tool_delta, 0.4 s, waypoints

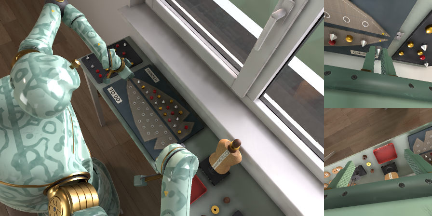R 74 753 168, 0 100 0, -44 0 90, 110. L -79 1000 751, 38 87 31, -60 -2 80, 14. Base. Camera 1847, 6 87 49, 100 -7 0

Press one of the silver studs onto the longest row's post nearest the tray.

R500500500500500500500 L530465497500500500486 B500500500
